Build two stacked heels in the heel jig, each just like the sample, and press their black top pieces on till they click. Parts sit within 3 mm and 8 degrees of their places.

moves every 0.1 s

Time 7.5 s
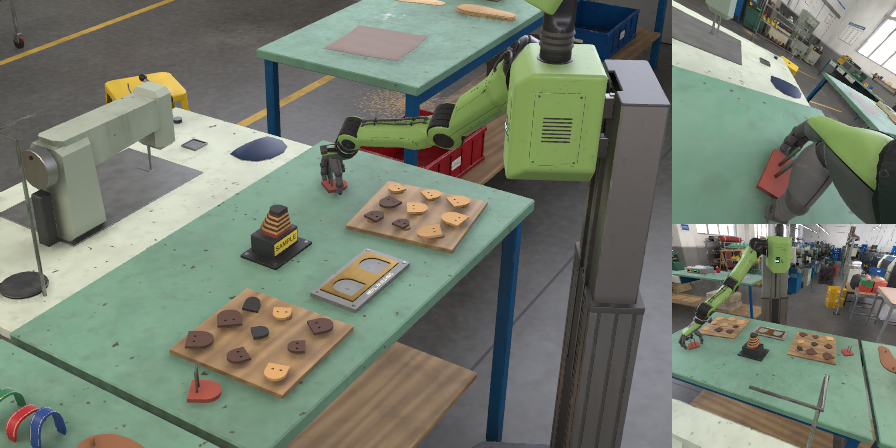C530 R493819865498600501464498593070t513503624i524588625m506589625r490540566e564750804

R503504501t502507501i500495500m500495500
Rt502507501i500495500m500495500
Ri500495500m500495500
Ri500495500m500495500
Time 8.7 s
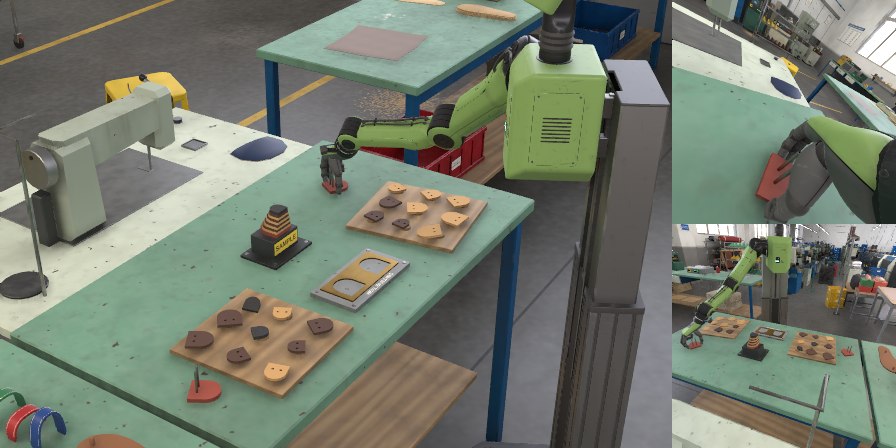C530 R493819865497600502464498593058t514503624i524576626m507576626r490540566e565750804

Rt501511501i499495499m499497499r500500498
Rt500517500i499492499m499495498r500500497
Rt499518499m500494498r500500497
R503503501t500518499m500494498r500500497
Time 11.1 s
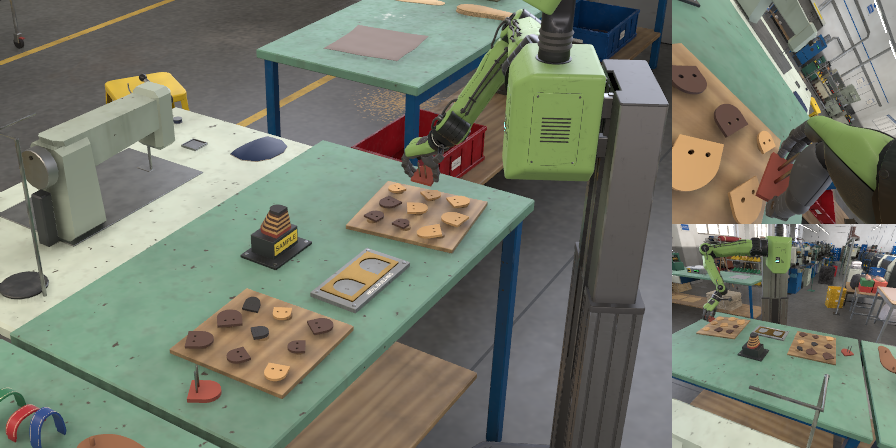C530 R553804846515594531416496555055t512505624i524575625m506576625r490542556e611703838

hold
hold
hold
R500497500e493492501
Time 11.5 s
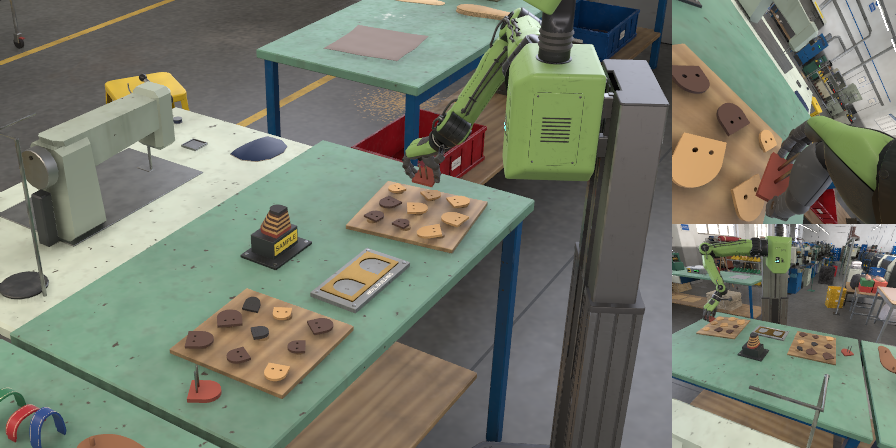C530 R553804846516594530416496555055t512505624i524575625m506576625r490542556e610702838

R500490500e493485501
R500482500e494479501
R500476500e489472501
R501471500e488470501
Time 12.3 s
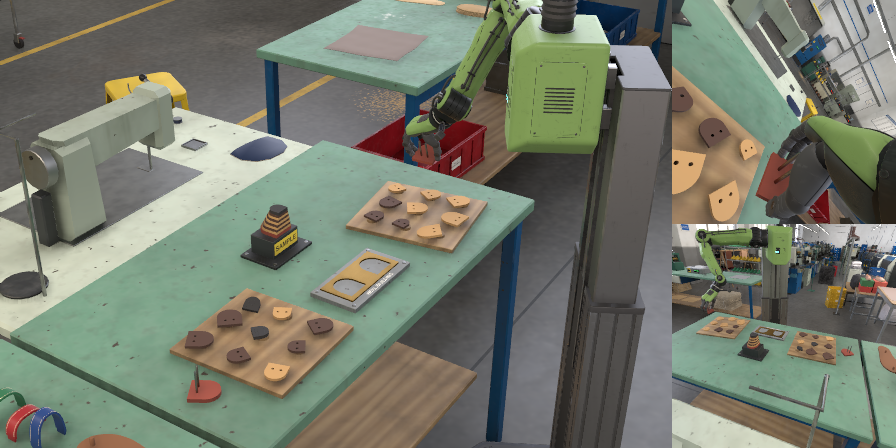C530 R553787846516594531417496555055t512505624i524575625m506576625r490542556e605682839

R501478501e503480500
R501484500e514490498
hold
hold
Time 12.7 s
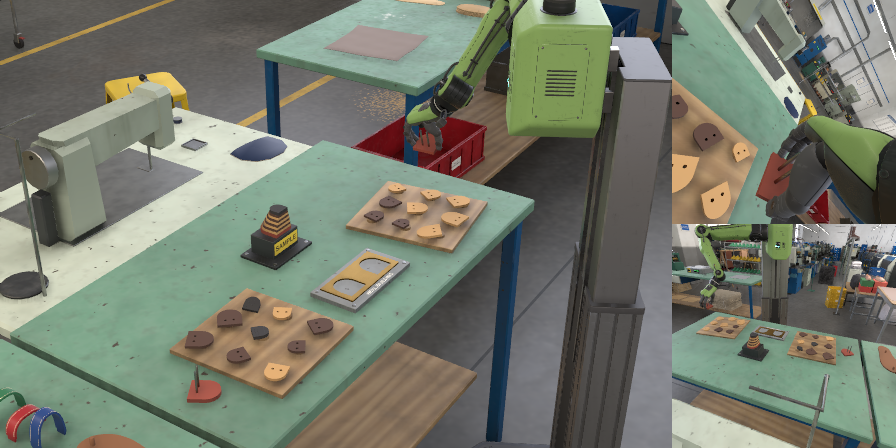C530 R554780846516594530416497555055t512505624i524575625m506576625r490542556e609677838

hold
hold
hold
B500500501
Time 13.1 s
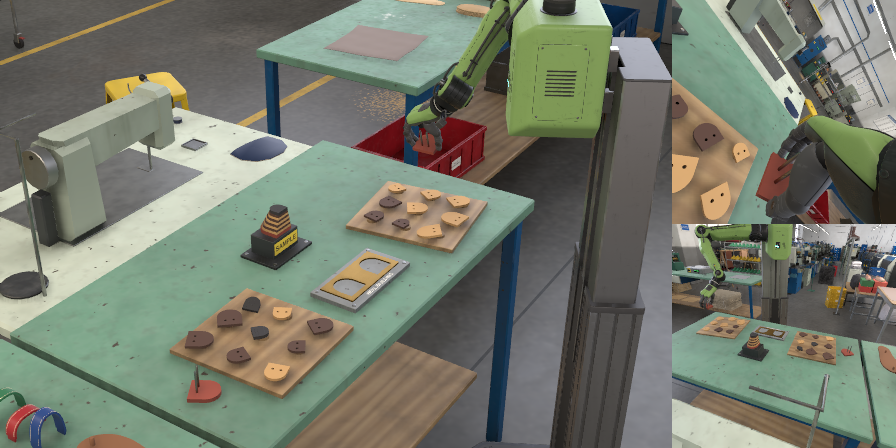C530 R553781846516594530416497555055t512505624i524575625m506576625r490542556e608677838

B499500506
B498500515
B496500525
B494500535
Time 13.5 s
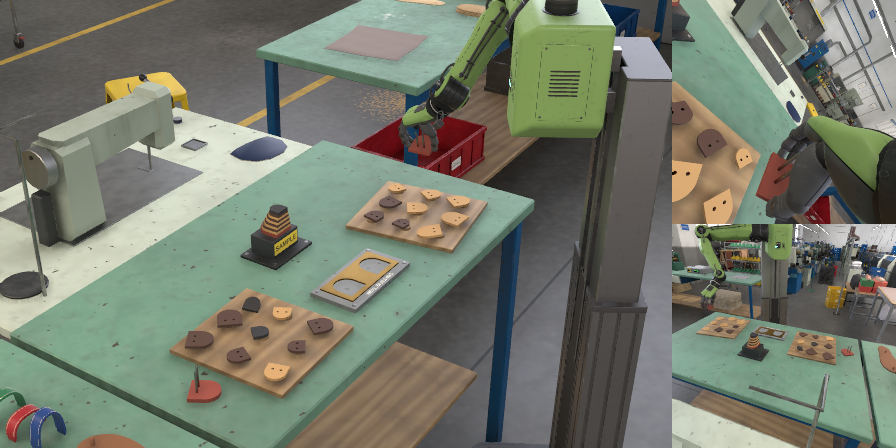C530 R549781844515594531414497551055t512505624i524575625m506576625r490542556e604677838

R499499499 B493500544
B492500552
B490499559
B489499566
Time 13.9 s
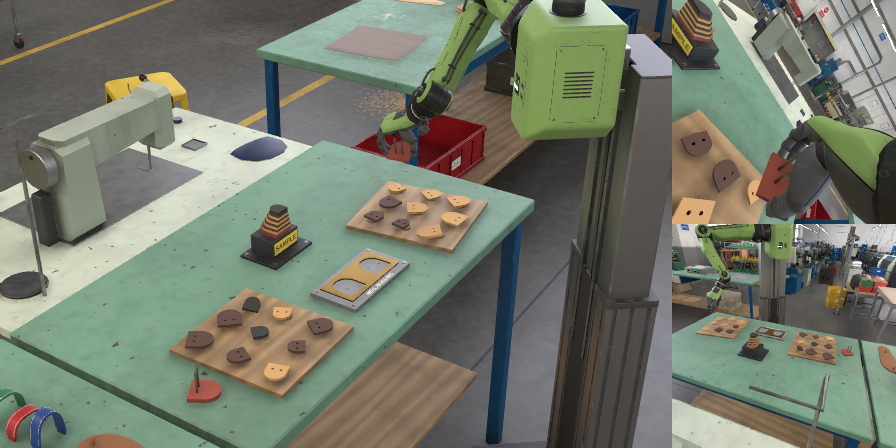C530 R533780832510594533407497538055t512505624i524575625m506576625r490542556e588677835

B488499571
R499499499 B488499575
B487499578
B487499580
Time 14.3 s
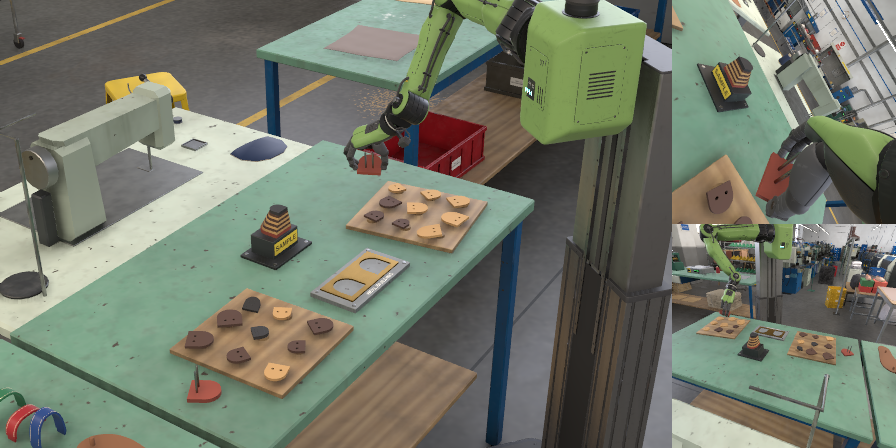C530 R513780811502594534401496516055t512505624i524575625m506576625r490542556e566677826

B487499581
B487499581
B487499578
B487499575
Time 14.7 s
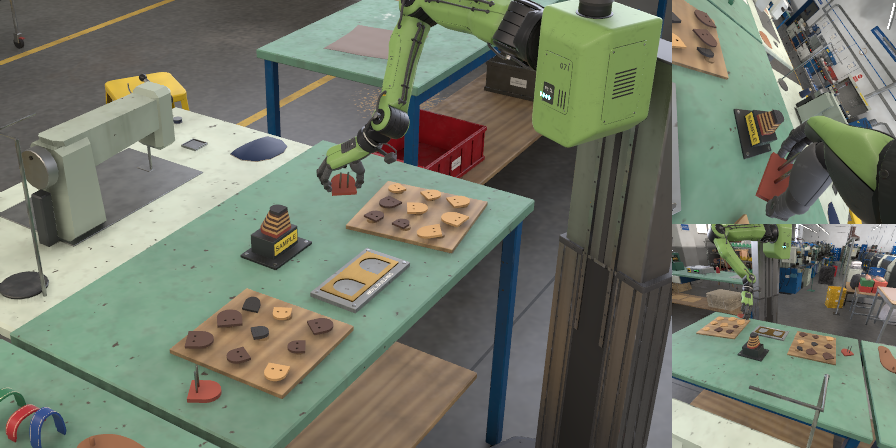C530 R497780783494594534400497492055t512505624i524575625m506576625r490542556e545677810

B488499571
B489499567
B491499559
B492499552
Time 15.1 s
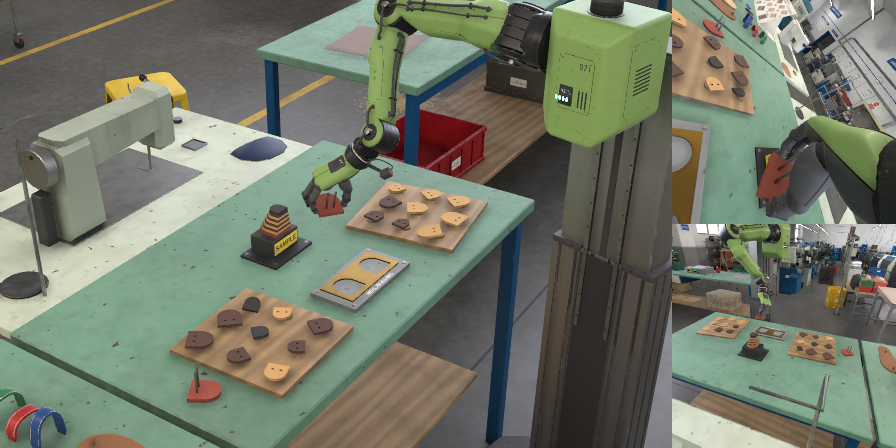C530 R490780758487594532404496472055t512505624i524575625m506576625r490542556e531677794

R500501500 B493500544
B494500535
R501500501 B495500526
B497500517
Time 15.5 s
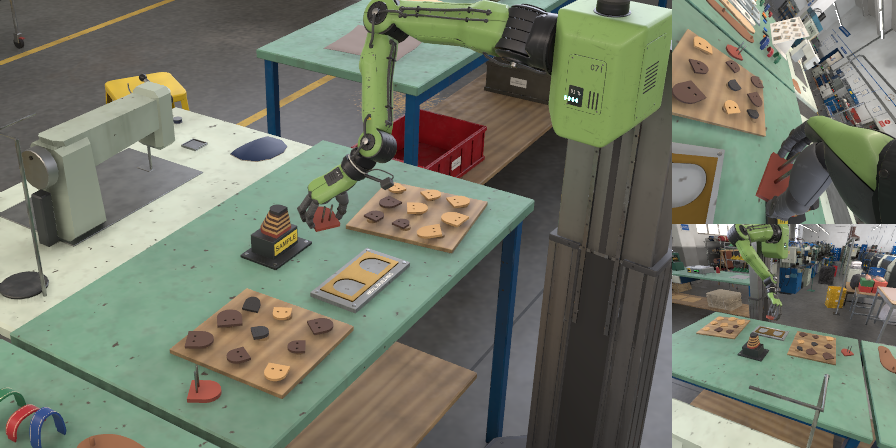C530 R488780744484594530408496461055t512505624i524575625m506576625r490542556e526677785

hold
hold
hold
hold
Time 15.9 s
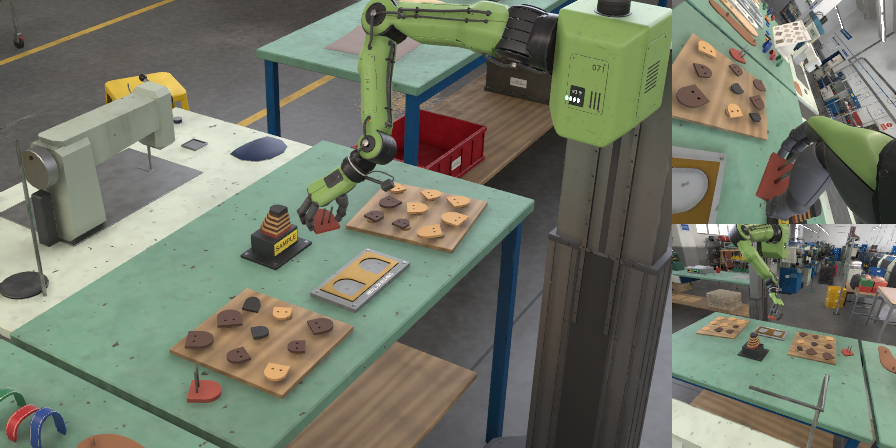C530 R488780743484594530408497460055t512505624i524575625m506576625r490542556e525678784

hold
R504507501499497497500
R507515502498493493500
R511524501495487489500
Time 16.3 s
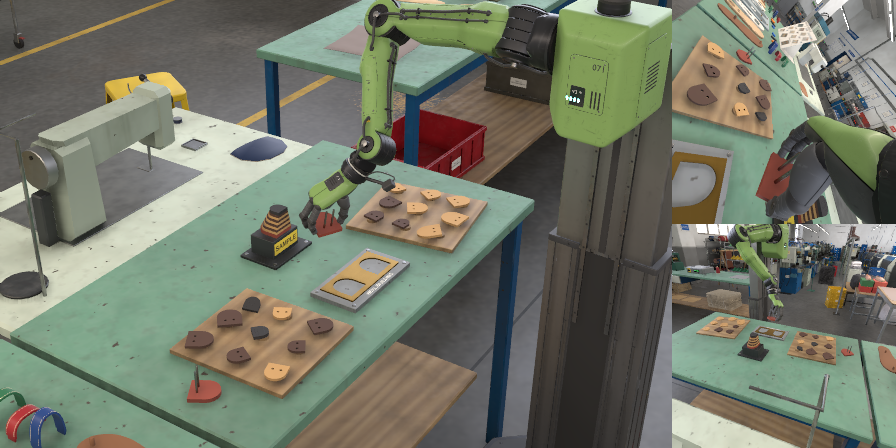C530 R490784743487595528410500456055t512505624i524575625m506576625r490542556e527679786

R517529500492482487500
R526532504490480486500
R535532511489480487500
R541531519489484489500
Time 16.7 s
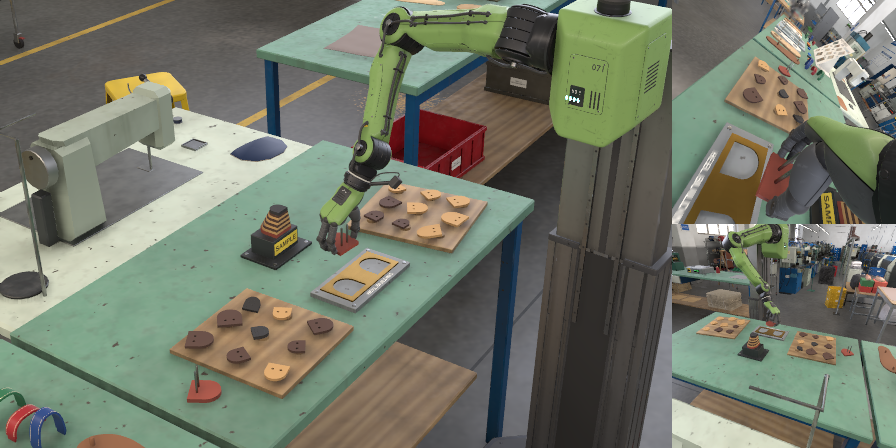C530 R501797745501599513427510432055t512506624i524575625m506576625r490542556e537688795

R543529524489488491500
R538527523489491496500
R531524518491494500500
R519517509494497502500
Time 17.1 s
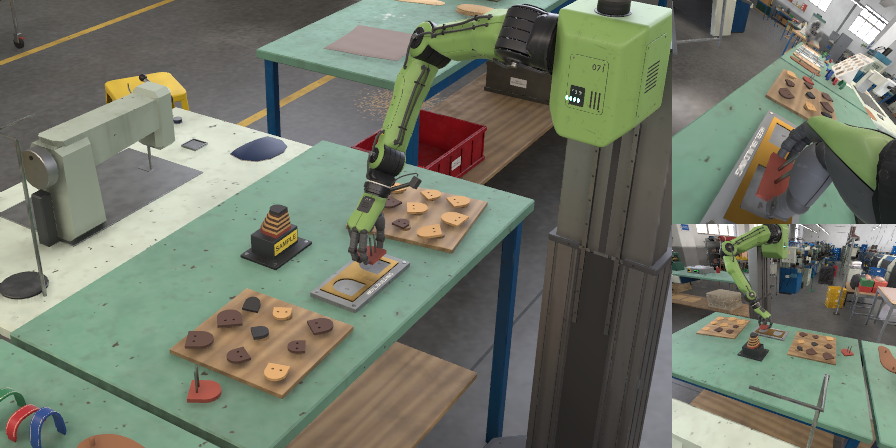C530 R517809754506600499438503421055t512506624i524575625m506576625r490542556e555699802

R507509502497499502500
R500504499
hold
R499500500501500500500
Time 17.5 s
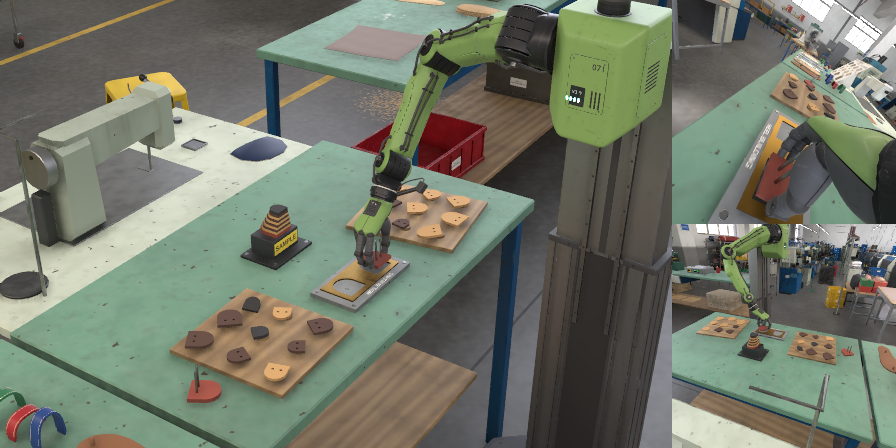C530 R519812754504600496439499421055t512506624i524575625m506576625r490542556e559703803

hold
hold
R501503499498501500500
R502505498497501501500
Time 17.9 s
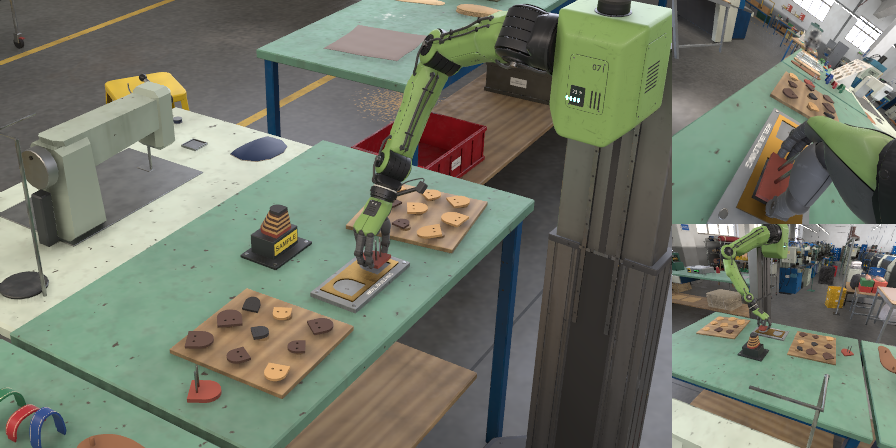C530 R519812754504600495439498421055t512506624i524575625m506576625r490542556e559704803

R502506499498501502500
R502506500499500502500
R500504500499500502500
R498502501
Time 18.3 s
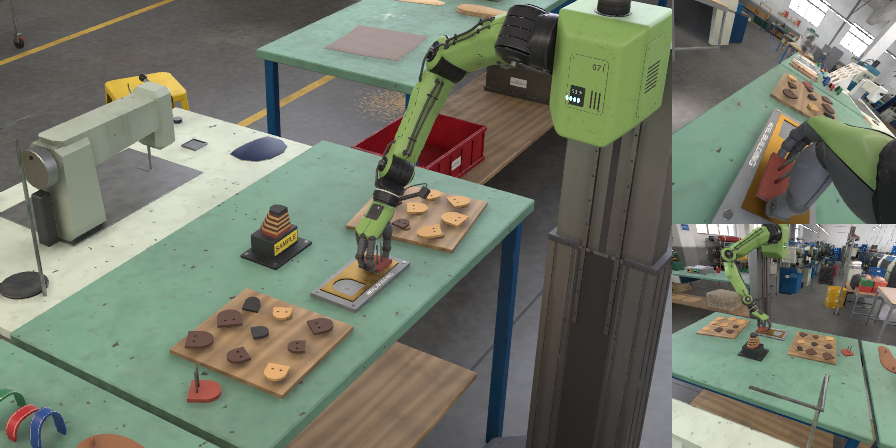C530 R519815754501600493438495421055t512505624i524574625m506575625r490542556e563707802

R497501502
R496501502
hold
R499501501
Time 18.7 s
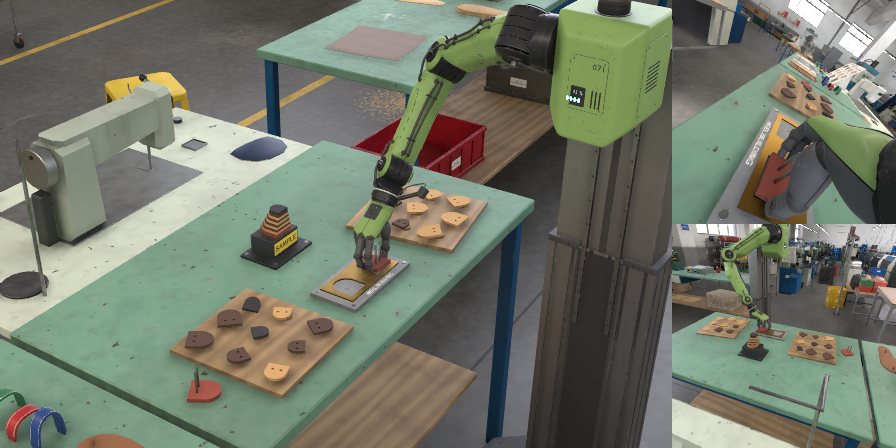C530 R518814754501600493438495422055t513505624i524574625m506575625r490542556e562707802

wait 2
Rt500508500i499496500m500496499
R500501500t500499500i500499500m500499500
R501501500t500498500i500501500m500501500
Rt500497500i500503500m500503500
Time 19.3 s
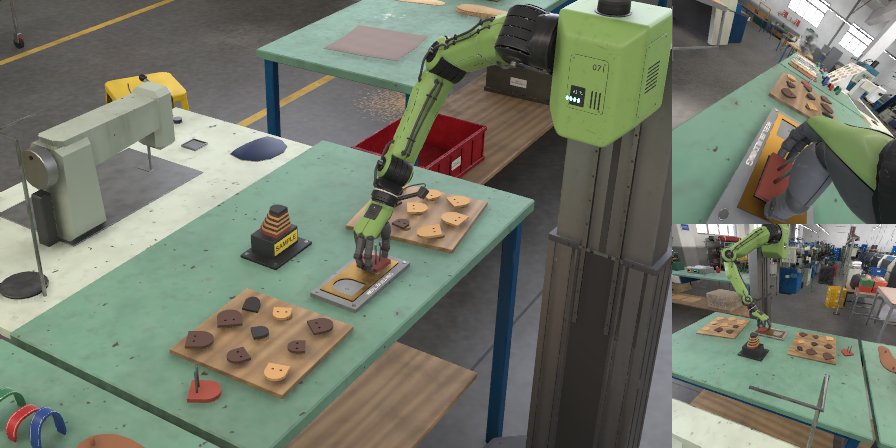C530 R518815754501600493438495422057t513504624i524576626m506576626r490542556e562707802

Rt500497500i500504500m500504500
Rt500496500i500504500m500504500
Rt500495500
R500501500
